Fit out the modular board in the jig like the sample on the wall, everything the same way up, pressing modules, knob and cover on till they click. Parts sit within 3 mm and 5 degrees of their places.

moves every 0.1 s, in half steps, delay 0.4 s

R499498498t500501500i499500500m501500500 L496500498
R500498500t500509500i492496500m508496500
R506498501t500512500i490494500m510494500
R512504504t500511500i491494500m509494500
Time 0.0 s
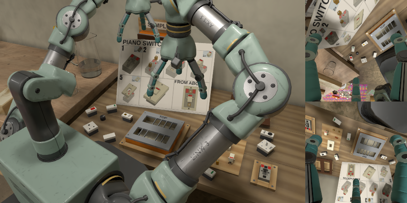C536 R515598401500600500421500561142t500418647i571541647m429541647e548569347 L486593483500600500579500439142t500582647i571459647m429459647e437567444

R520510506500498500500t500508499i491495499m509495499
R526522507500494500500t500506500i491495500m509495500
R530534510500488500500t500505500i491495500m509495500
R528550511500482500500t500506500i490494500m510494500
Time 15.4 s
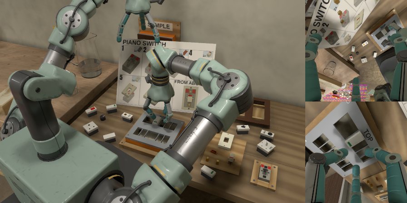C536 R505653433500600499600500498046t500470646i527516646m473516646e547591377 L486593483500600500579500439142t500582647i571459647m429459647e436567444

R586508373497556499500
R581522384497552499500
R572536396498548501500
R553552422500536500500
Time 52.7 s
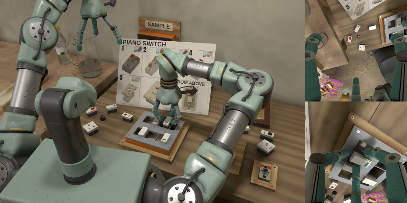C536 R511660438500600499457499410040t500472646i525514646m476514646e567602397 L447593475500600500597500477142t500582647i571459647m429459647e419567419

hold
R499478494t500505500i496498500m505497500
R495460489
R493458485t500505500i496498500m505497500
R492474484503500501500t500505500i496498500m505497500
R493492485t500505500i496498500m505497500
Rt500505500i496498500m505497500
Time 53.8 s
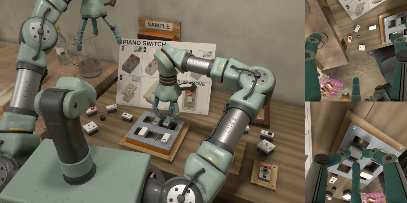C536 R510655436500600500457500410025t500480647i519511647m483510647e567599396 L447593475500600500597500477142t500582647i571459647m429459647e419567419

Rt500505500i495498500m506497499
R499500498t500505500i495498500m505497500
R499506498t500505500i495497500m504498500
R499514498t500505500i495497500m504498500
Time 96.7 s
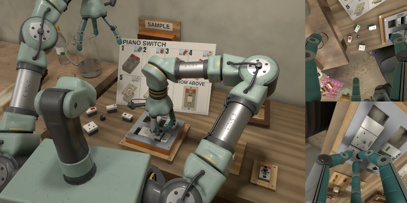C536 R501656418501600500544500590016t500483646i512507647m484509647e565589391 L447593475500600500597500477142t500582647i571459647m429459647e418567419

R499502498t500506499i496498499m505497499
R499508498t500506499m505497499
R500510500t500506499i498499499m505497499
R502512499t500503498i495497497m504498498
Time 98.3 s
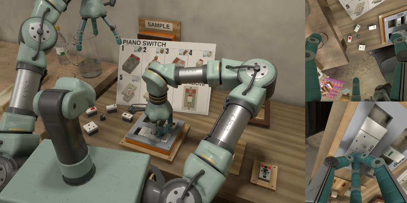C536 R501661419500600501543499590000t500494646i503503646m494502646e566592393 L447593475500600500597500477142t500582647i571459647m429459647e419567420

R507474496t500479501i518510500m484510500 L474508448500482500500t500489500i490506500m510506500
R510446494499502498500t500476501i527515501m475515501 L464514428500470500500t500491500i491505500m509505500
R524422490502506499500t500474502 L460526414502452499500t500494500i490506500m510506500
R544420484500512500500 L461540411502438499500t500495500i490506500m510506500
R566430480500518500500 L463556417500424500500t500495500i491505500m509505500
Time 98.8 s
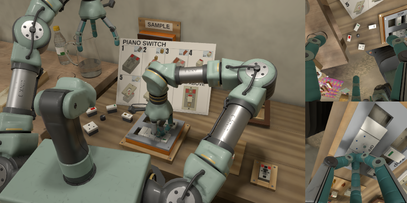C536 R502661419500600500543500590001t500490644i506503644m492503644e566592393 L446594472500600500598500481126t500571647i561465647m439465647e410565418

R591444479500522500500m498502500 L467574424499416498500t500493500i490506500m510506500
R609458474500524500500 L471590431497410499500t500492500i492505500
R623470470500524500500 L474606439500404500500t500492500i496502500m504502500
R630480466500526500500 L476616447498400501500t500492500i497501500m503501500
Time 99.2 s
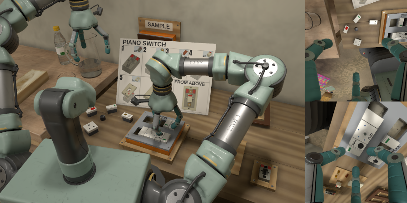C536 R508648417500600500548500588054t500465647i530517647m469517646e570586385 L439600458500600501599500511104t500564647i551471647m450471647e388565415

R630488466499526498500 L479626454500396500500t500502500i498501500m502501500
R624494468499524498500e556522408 L484632463499394498500t500492499i483510497m517510497
R606498474499518498500 L486636471499392498500t500498500i499501500m501501500
R585498478499512498500 L490636476499392498500t500496500
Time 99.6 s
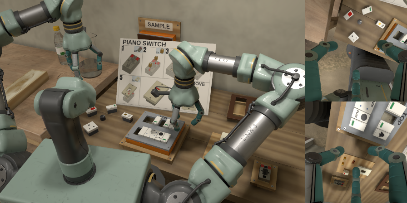C536 R527643413500600500560500580056t500464646i531518647m469518646e582587370 L434617448500600501580500560088t500554647i544475647m456475647e373574418

R556502484 L491630482500400500500t500499500
R532508492 L494622487500410500500
L496608493500430500500i502499500
R503506498502500499500 L497598495499450498500t500499500
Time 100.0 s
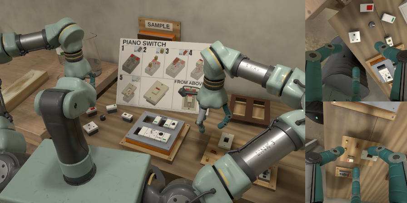C536 R544642408500600500568500573056t500464646i531518647m469518646e589590358 L432636443500600500539500592073t500550647i536479646m464479646e366585422

L498578497499470498500
L498556497
L498532497
hold
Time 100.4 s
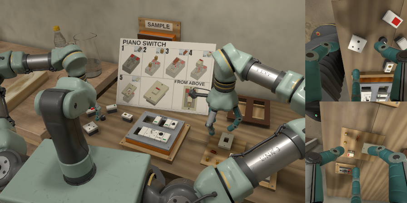C536 R550644407500600499569500572056t500464646i531518647m469518646e592592352 L431658442500600500489500599081t500550647i542476647m458476647e362600428

hold
hold
hold
hold
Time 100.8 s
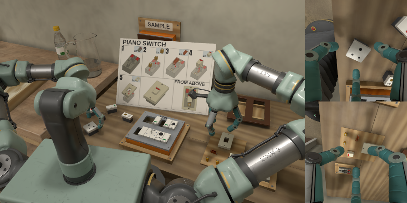C536 R550644407500600500569500572056t500464646i531518647m469518646e593593352 L431666441500600500482500598081t500549647i542476647m458476647e362605430

hold
L499496498
hold
hold
L499496498
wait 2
L498508501t500498500i499501500m501501500
L499520503t500490500i491505500m509505500
L499526503500498500500t500488500i490506500m510506500
L498522501t500488500i490506500m511506500
L499512498t500488500i489506500m511506500
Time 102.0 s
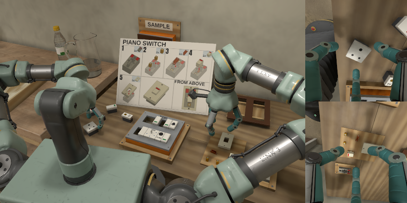C536 R550644407501600500569500572056t500464646i531518647m469518646e593592352 L431666441500600500482500598081t500549647i542476647m458476647e362605430

Lt500497499i496502499m504502499
L499500498t500490497i487507496m513507496
Lt500483494i480512491m521513490
Lt500477492i475515488m526517487
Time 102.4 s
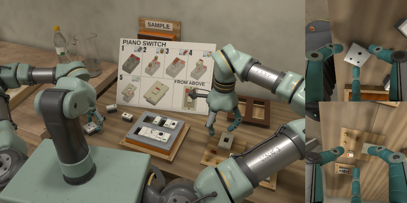C536 R550644407501600500569500572056t500464646i531518647m469518646e593592352 L431670442500600500481500598054t500535647i531482647m470482647e362608430

Lt500479492i480512490
Lm523518488
hold
Li481510491
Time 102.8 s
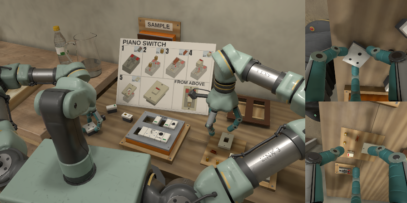C536 R550644407501600500569500572056t500464646i531518647m469518646e593592352 L431670442500600500481500598043t500532646i523487644m474483646e362608431

Lm522519488
L499490498
L501476497
L509452499500508500500
L525424499503520501500
L555408501504538500500
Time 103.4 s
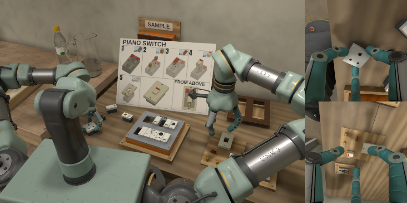C536 R550644407501600500569500572056t500464646i531518647m469518646e593592352 L431670442500600500481500598043t500531646i522487644m474483646e362608431

L591408502508558497500i482511491m522520488
L623424504508574497500
L644444504510582496500
L656462504511586498500
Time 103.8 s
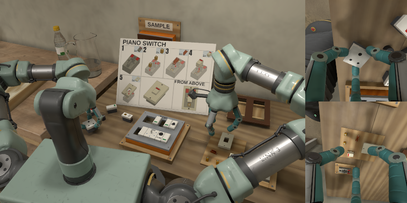C536 R550644407501600500569500572056t500464646i531518647m469518646e593592352 L433663442500600500487500599042t500531646i522487644m474483646e365602430

L660476504512586500500
L653486504512582500500
L641494504512574500500
L621506502509562499500i484511491m522521487
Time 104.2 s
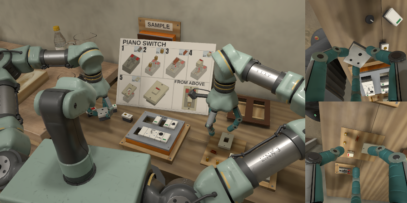C536 R550644407501600500569500572056t500464646i531518647m469518646e593592352 L450651443502600504522496597042t500532646i521487644m473484646e379594434

L600518501507544500500
L569528502504528500500
L538530500
L514526500
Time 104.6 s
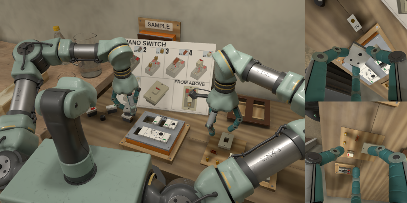C536 R550644407500600500569500572056t500464646i531518647m469518646e593592352 L479648444505600509568490573042t500532646i521487644m473484646e408590436

hold
L497504499502500499500i485511492
hold
hold
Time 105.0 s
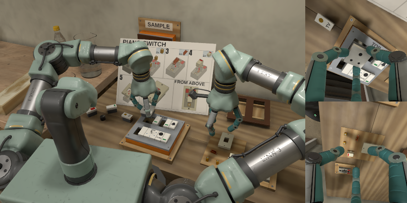C536 R550644407500600500569500572056t500464646i531518647m469518646e592592352 L491653444506599510579489561042t500532646i521487644m473485646e416593437

hold
Li486511493
hold
L496498498
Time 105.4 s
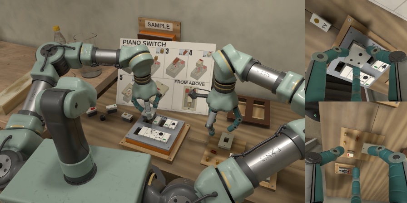C536 R550644407500600500569500572056t500464646i531518647m469518646e593592352 L491655445506599510579489560042t500532646i521488644m473485646e417593437

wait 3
L494502499499504498500
L494506499500506496500
L494512499i487511493m522521487
L496514498
L496514498
L498512497
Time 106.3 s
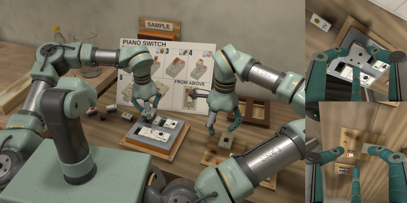C536 R550644407500600500569500572056t500464646i531518647m469518646e593592352 L491655445507599510579488560042t500532646i521488644m473485646e416594437

L497512495498500501500
L499510494494500501500i488510494
L499510498489500505500
L499510503483500506500
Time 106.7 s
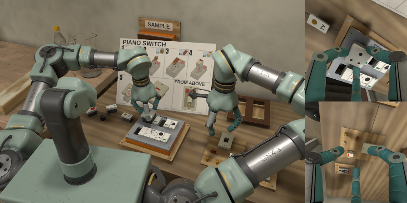C536 R550644407500600500569500572056t500464646i531518647m469518646e593592352 L490658445509599510580487558043t500532646i521488644m473485646e415596439

L500512504484500508500
L500512504487500506500
L498512501
L497510499
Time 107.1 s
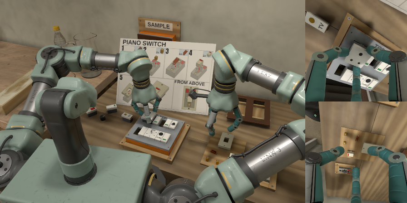C536 R550644407500600500569500572056t500464646i531518647m469518646e593592352 L490659444508599508580489559043t500533646i521488644m473485646e415597439

L497508499t499477491i489509495
hold
hold
hold
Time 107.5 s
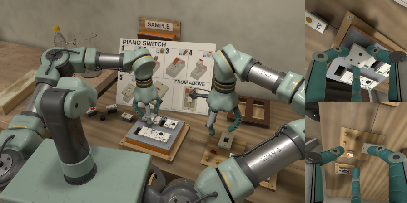C536 R550644407500600500570500572056t500464646i531518647m469518646e593592352 L491662445504600499581497559043t500533646i521488644m473485646e418599439

Lt499483494i492507496m518516491
Lt500494499i497503499m506506498
Lt500501500i501500500m499500500
Lt500502500i502499500m498499500
Lt500503499i503498500m497499500
